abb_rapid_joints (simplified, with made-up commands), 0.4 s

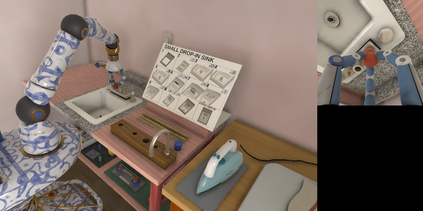R joints 6 32 30 89 -18 60 13, 555 132 792, 6 2 -100, 96 26 6, 28, tips 0 -21 146, 19 11 146, -19 11 145. Torso joints 328. Base. Camera -183 -779 1340, 68 53 -51, 65 -76 6
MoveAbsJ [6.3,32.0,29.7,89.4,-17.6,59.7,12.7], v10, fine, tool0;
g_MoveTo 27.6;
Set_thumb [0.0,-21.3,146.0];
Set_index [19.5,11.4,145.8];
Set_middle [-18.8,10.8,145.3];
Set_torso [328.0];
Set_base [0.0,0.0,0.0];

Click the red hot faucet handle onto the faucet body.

MoveAbsJ [6.2,32.0,29.7,89.4,-17.6,59.6,12.8], v10, fine, tool0;
g_MoveTo 45.5;
Set_thumb [0.0,-31.3,146.4];
Set_index [28.2,16.5,146.3];
Set_middle [-27.2,15.8,145.7];
